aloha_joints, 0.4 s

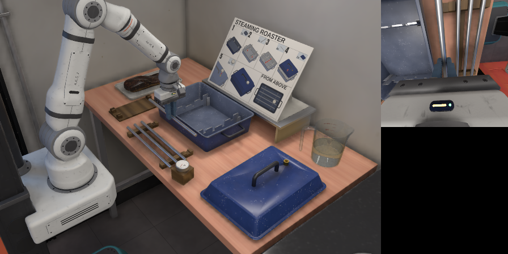R joints -3 16 122 0 42 -87, 479 22 974, 0 0 -100, -100 1 0, 11. Torso joints 504. Base. Camera -194 -1014 1781, 49 66 -57, 80 -60 -2
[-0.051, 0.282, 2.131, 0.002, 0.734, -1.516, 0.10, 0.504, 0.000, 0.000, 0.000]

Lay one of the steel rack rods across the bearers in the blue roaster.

[-0.049, 0.453, 1.806, 0.002, 0.890, -1.517, 0.00, 0.504, 0.000, 0.000, 0.000]
